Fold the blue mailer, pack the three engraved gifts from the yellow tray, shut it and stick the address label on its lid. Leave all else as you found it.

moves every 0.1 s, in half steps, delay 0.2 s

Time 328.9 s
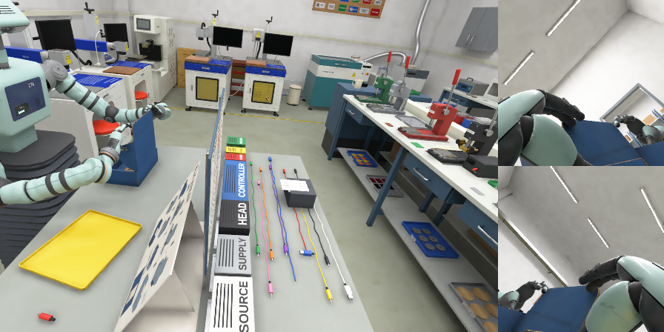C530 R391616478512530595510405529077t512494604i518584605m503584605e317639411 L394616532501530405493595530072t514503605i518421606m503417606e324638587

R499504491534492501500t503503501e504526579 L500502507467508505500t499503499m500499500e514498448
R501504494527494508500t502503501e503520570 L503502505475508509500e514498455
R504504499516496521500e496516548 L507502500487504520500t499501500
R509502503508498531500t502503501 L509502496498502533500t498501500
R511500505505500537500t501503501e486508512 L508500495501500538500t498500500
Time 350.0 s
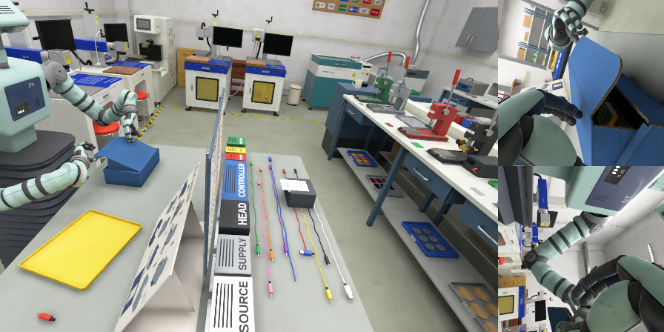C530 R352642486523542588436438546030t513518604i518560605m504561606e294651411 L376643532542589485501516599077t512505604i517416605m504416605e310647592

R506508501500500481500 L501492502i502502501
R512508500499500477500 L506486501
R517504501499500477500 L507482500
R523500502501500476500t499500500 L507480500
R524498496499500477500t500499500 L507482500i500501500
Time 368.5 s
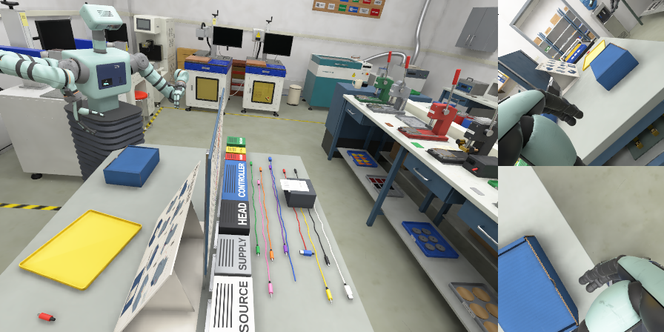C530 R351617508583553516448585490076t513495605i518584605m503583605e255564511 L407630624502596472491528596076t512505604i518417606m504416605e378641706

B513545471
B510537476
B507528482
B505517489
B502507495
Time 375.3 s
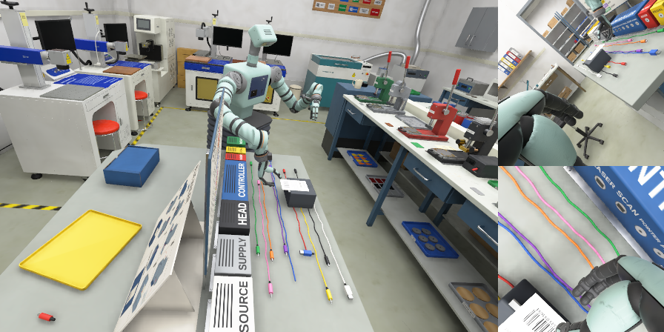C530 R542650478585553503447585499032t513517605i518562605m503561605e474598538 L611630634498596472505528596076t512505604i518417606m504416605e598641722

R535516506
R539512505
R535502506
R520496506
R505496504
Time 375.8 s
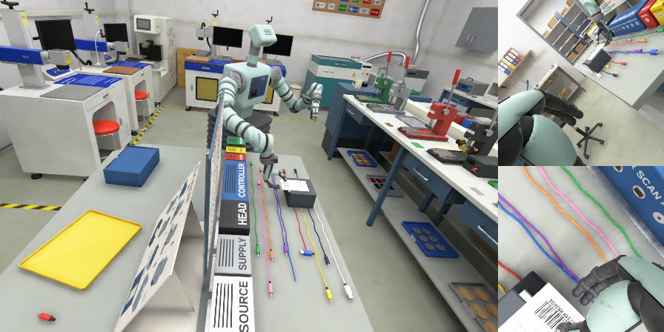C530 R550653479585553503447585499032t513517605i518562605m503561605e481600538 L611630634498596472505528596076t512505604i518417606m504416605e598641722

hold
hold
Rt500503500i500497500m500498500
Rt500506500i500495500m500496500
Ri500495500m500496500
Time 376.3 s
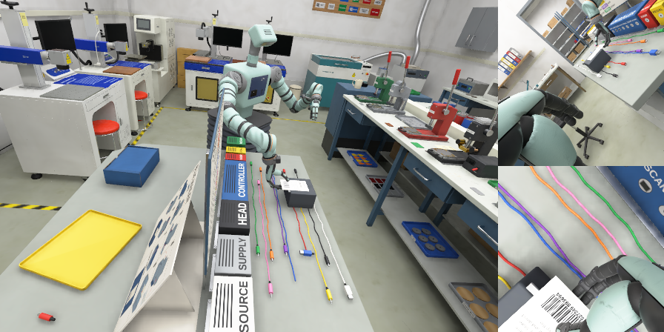C530 R551653479585553503447585499032t513517605i518562605m503561605e482600538 L610630634498596472505528596076t512505604i518417606m504416605e598641722

Rt500505500i500494500m500496500
Rt500504500i500494500m500496500
Rt500504500i500494500m500496500
Rt500504500i500494500m500496500
Rt500504500i500494500m500496500
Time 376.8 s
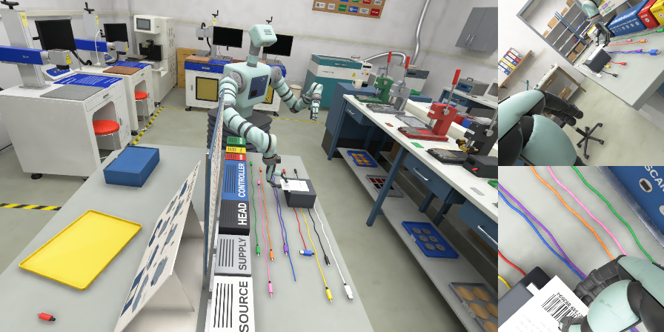C530 R551653479585553503447585499017t513524605i517553606m503555605e482600538 L611630634498596472505528596076t512505604i518417606m504416605e598641722

Rt500505500i500494500m500496500
Rt500505500i500494500m500496500
Rt500505500i500494500m500496501
Rt500505500m500495500
Rm500495500
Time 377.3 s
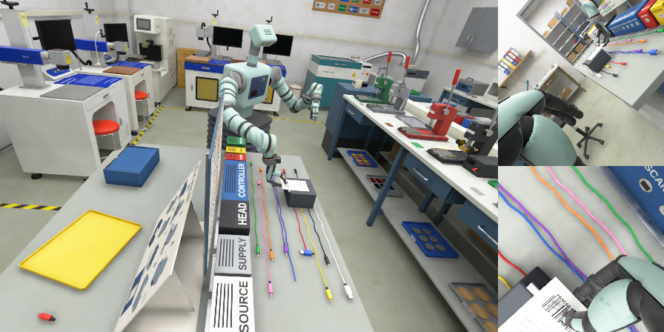C530 R551653479585553503447585499004t513530605i518545606m503550605e482600538 L611630634498596472505528596076t512505604i518417606m504416605e598641722

Rt500501499m500494499
Rt500508497i500494498m500499499
Rt501515494i499490496m500498498
Rt502523491i498486494m500497498
R499496503t502523490m500496498
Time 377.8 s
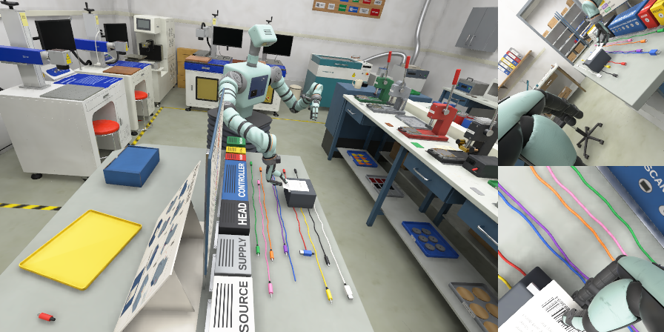C530 R551653479585553503447585499000t513531605i518541605m503544604e482600538 L611630634498596472505528596076t512505604i518417606m504416605e598641722

hold
R498496501t502522491
hold
R496496501
R496494501
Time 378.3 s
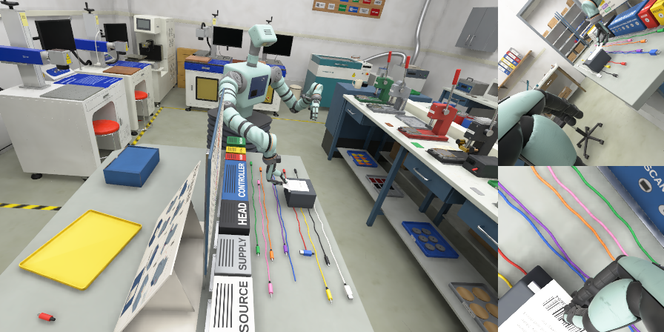C530 R551652479585553503447585499000t513532605i519540605m503542603e482600538 L611630635498596472505528596076t512505604i518417606m504416605e598641722

R488488500497500499500
R481480500
R477470501
R478464503
R483456504t503521491m501495497
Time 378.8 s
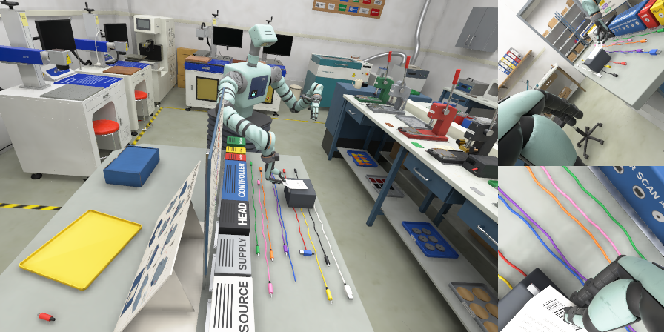C530 R549649478585553502447585498000t512533605i519539605m503543604e479599538 L611630634498596472505528596076t512505604i518417606m504416605e598641722

R487446506
R492428510
R497412517
R505410533
R514420553
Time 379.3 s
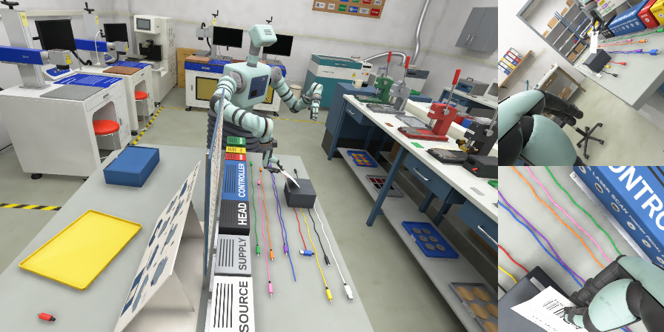C530 R545635479585553502447585498000t512533605i519539605m504543604e473592537 L611630634498596472505528596076t512505604i518417606m504416605e598641722

R522444577
R529470596
R534482602
R532488603t504521491e491504501
R533488605
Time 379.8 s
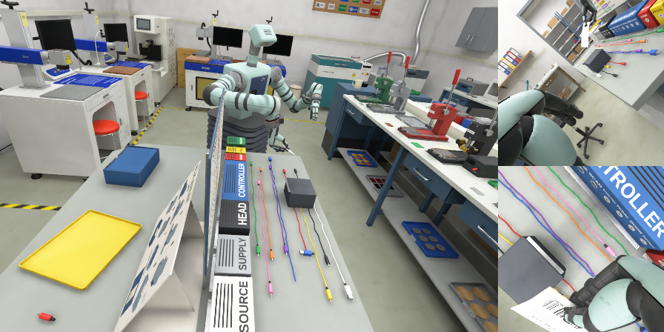C530 R551620498585553501447585497000t512533605i519539605m504543604e465583538 L611630634498596472505528596076t512505604i518417606m504416605e598641722

R533488605
R533486605
R534486602503498501500
R534488602
R530490597
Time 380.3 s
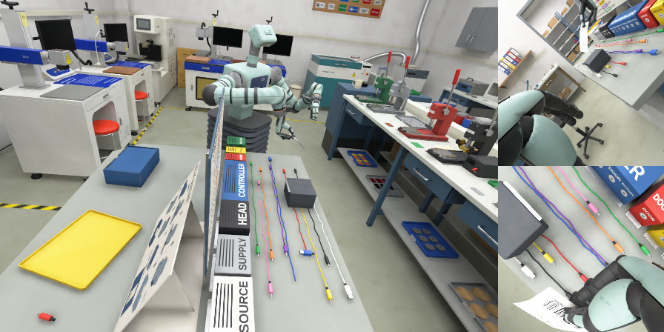C530 R560617526585553501447585497000t513533605i519539605m504543604e464583538 L611630634498596472505528596076t512505604i518417606m504416605e599641722

R519492562
Rt505521491
hold
hold
hold
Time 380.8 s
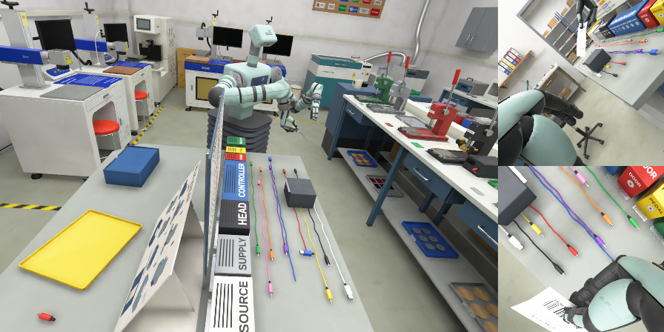C530 R566615542585553502447585498000t513533605i519539605m504543604e471585537 L611630635498596472505528596076t512505604i518417606m504416605e599641722

hold
B498498500
B493494499
Rm500494496 B487489498
B481485497
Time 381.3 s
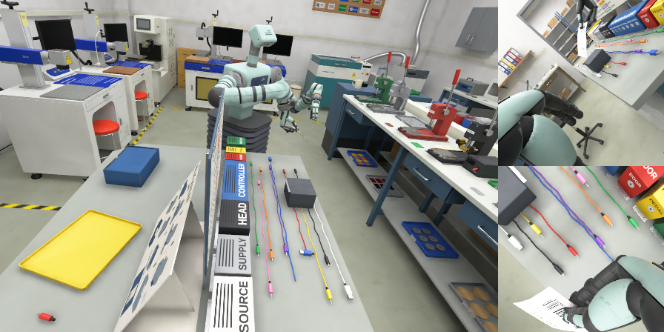C530 R566616542585553502447585498000t513533605i519539605m504543604e470585537 L610630634498596472505528596076t512505604i518417606m504416605e598641722

B475480497
B471476496
B467472495
B462469495
B458466495
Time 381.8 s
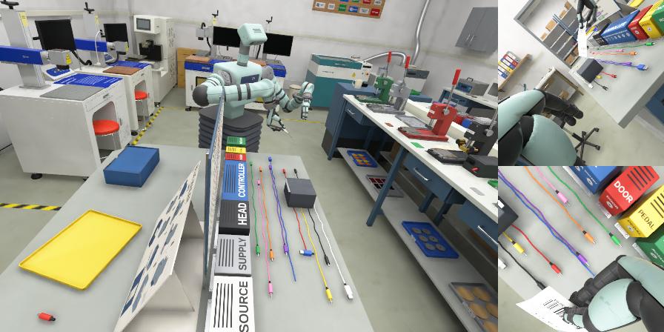C530 R547615540585553501447585499000t513533605i519539605m503543603e454584536 L593630632498596472507528596076t512505604i518417606m504416605e584641720

B455463494
B451461493
B449459493
B447457493
B446456493
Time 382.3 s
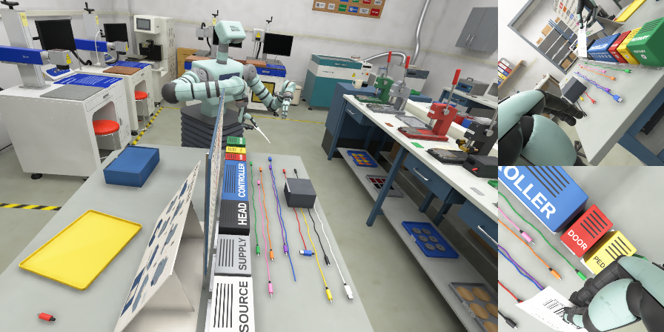C530 R508615536585553499447585500000t513533605i519539605m503543603e412585535 L556630627497596472509528596076t512505604i518417606m504416605e547641715

Rt506521490i497488494 B445455493
B445455493
B446456493
B447457492
B448458493
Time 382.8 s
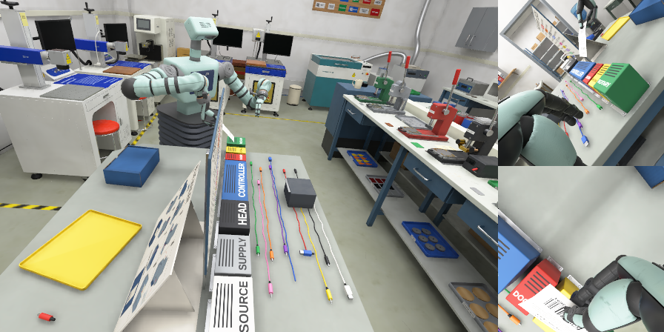C530 R469616534585553497447585501000t513533604i518540605m503542603e378585535 L520630624497596472512528595076t512505604i518417606m504416605e517641712

B450460494
B453462494
B456464494
B460467494
B464470495
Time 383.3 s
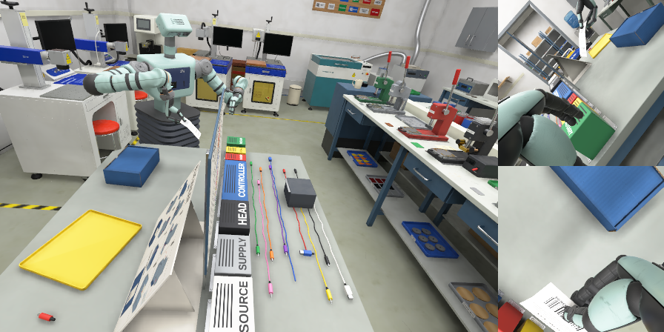C530 R427615532585553495447585503000t514533604i518540605m503542603e332585537 L480630621496596473514528595076t512505604i518417606m504416605e476641709

B468474496
B473478496
B478482497
B483487498
Rt504520491 B489491498
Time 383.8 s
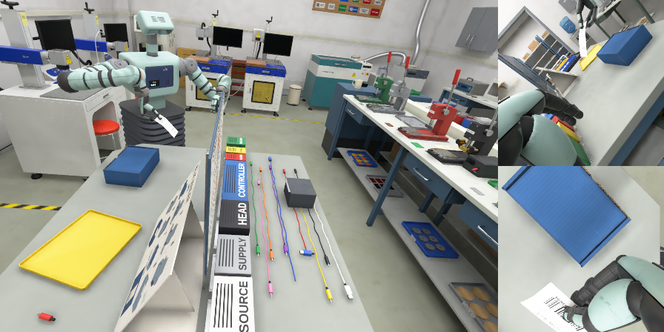C530 R404615532585553493447585504000t514533604i518540605m503542603e312585538 L459630619496596473516528595076t512505604i518417606m504416605e458641707

B495495499
B499495499
B500486496
B501472492
R487498494 B501459488
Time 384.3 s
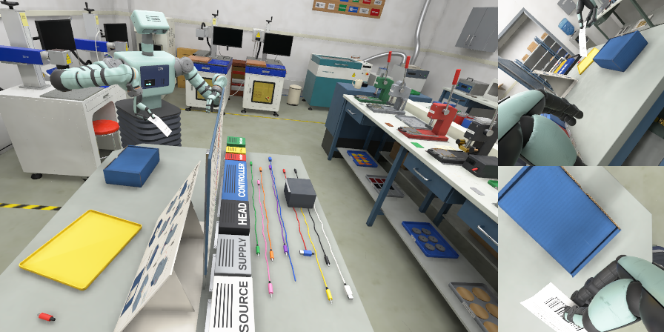C530 R398615531584553493447585504000t513533604i518540605m503542603e304585537 L453630618495596472516528595076t512505604i518417606m504416605e451641706

B500450485
B500444483
B500441483
B500443484
B500449485
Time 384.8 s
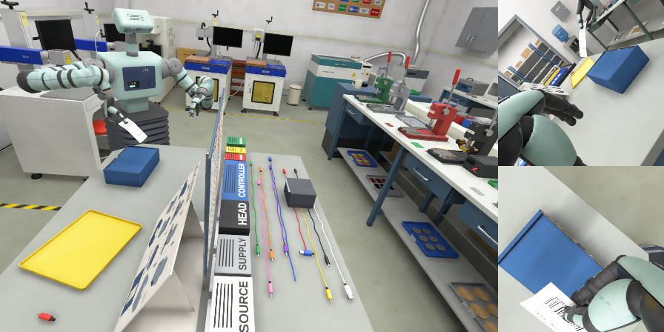C530 R373616509584553488448585507000t513533604i518540605m503542603e281585523 L432630593494596473521528594076t512505604i518417606m504416605e437641684

B501458487
B501470491
B500483495
hold
hold
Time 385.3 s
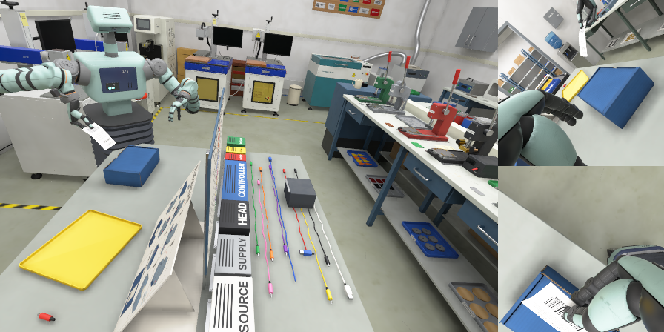C530 R350616490584553485448585510000t513533604i518540605m503542603e258585507 L413630572493596474526527593076t512505604i518417606m504416605e421641661

hold
hold
hold
hold
hold
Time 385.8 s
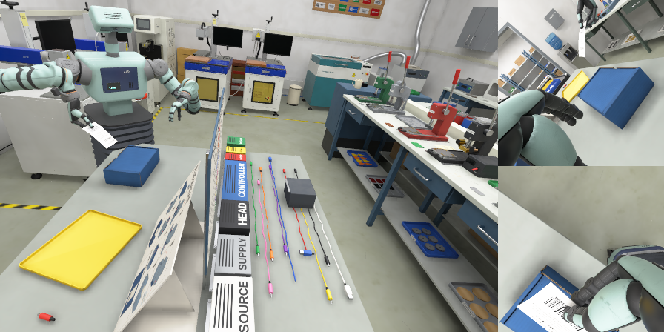C530 R351615491583553484448585509000t513533604i518540605m503542603e256585507 L414630572492596473526528592076t512505604i518417606m504416605e420641660

hold
hold
R532514515500498500500 L484504465499492496500t500493500i500505500m500506500
R561532524502494499500 L468510425501484490500t500488500i500510500m500511500e483512427
R574540525503492501500 L463512412501482487500t500488500i500510500m500512500e474512414
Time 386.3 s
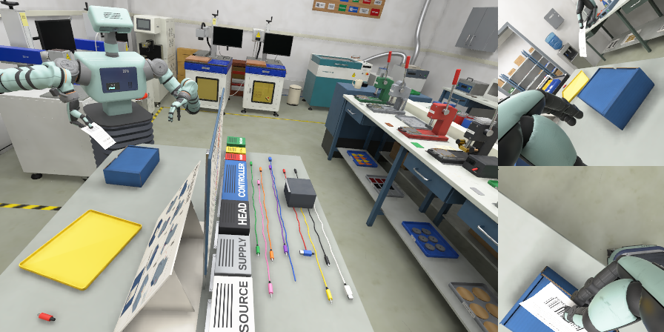C530 R353617492583553485448585509000t513533604i518540605m503542603e259586506 L412631569494596473524528593074t512504604i518418606m504417605e420642657

R574540525503494501500 L462512410501482487500t500488500i500510500m500512500e468508415
R572536529502494499500 L462510413498482487500t500487500i500510500m500512500e465504418
R567536530501494497500 L461510415498482487500t500487500i500510500m500512500e462500420
R553544525502496499500 L461510415498480487500t500489500i500511500m500512500e460496421
R532550520502498499500 L463510414498480487500t500490500i500513500m500511500e474480428
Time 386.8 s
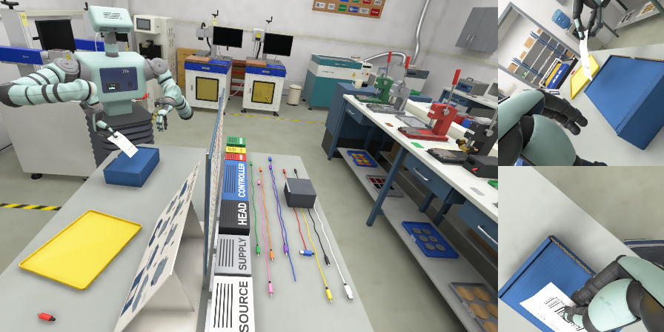C530 R372628498584554491447584508000t513533604i518540605m503542603e275594503 L404635547508596475512524596041t512487605i517433606m504434605e413643638

R507550510 L464512416500482488500t501498499i500504499m500502499e490466434
R486546504 L468514418500484488500t501487496i500510497m500505498e505454439
R479540504 L475518426499488491500t500498500i500503500m500502500e514448445
R479536504 L485520433497490492500t500495499i500506499m500503500e513446451
R485532503 L492520436498492494500t501488496i500510497m500505499e503450453
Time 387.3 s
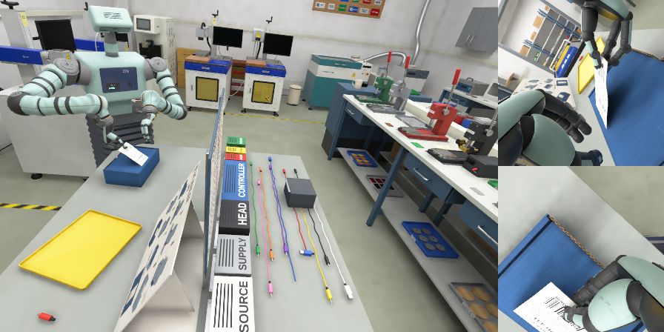C530 R376641501584553493447585508000t513533604i518540605m503542603e280602504 L395639523522595478498523597015t513473603i518446604m504445604e408636619

R489526502 L496518443499494496500t500503501i500499500m500499500e486464457
R495514503 L497510466498496497500t501496499i500503499m500502499e485484474
R499502503 Lt499508503i500494502m500498501
hold
hold
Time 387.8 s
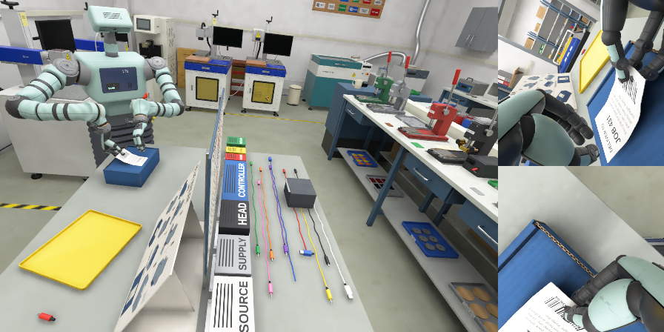C530 R372649501585553493448585508000t513533604i518540605m503542603e276607506 L393644509528594480493523597007t513469603i518451604m504448604e407626608

Li500498501
L499498503
R497498502t503520492
hold
hold
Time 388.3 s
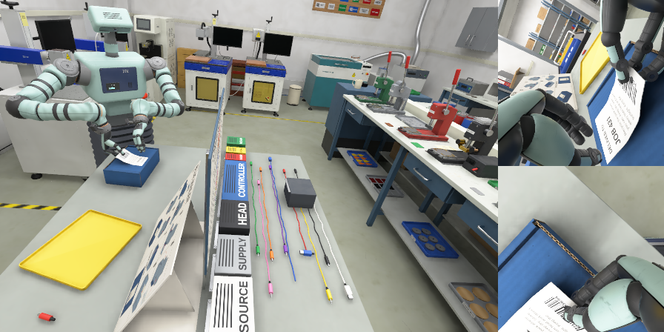C530 R373649501584553493447585508000t513533604i518540605m503542603e276607506 L393644509528594479494524597015t512474604i518447605m504447605e407626608

hold
L501508476
L500520450501500502500
R498498501500498500500 L501524451
L500522464
L501520483
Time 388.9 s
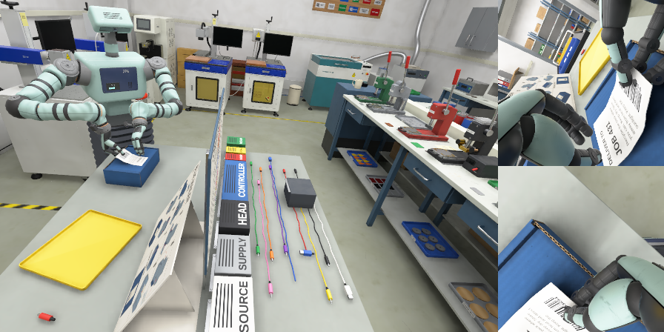C530 R372649501584553493447585508000t513533605i518540605m503542603e276607506 L393647504528594480493523597015t512474604i518447605m504447605e404624604

L499516498
L501512504
Lt503502501
hold
Lt504504502
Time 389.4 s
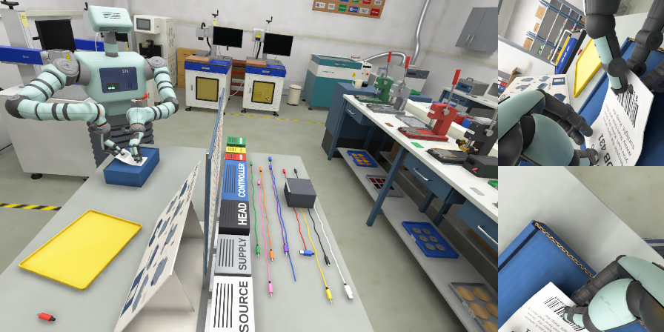C530 R372649501585553493448585508000t513533605i518540605m503542603e276607506 L392651499528594480494523597013t510472604i518447605m504447605e401622601

Lt505504502
R501496502
Rt502515494i498490495m500496498 Lt506505501
Rt501505498i499496498m500499499 Lt506506501
R501494502t501499500i501500500m500501500
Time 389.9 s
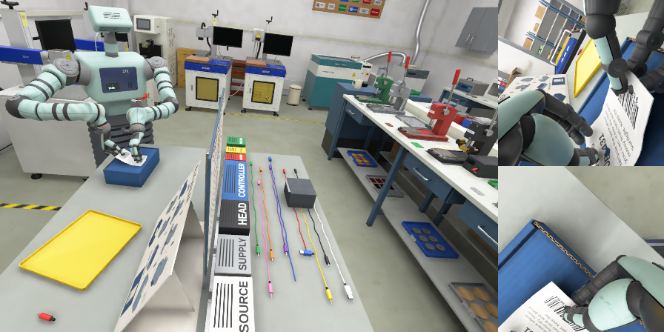C530 R372649501585553494447585508000t513533605i518540605m503542603e276607506 L392651499528594480494523597012t510472604i518447605m504447605e401622600

Rt502499500i503501501 Lt507507502
R502494499t501498500i501502500m500502500
R502494499t500498500i501503500m500503500 Lt507508502
R502494499t500495500i501509501m500506501
Rt500489499i501519499m500513502 Lt507509502
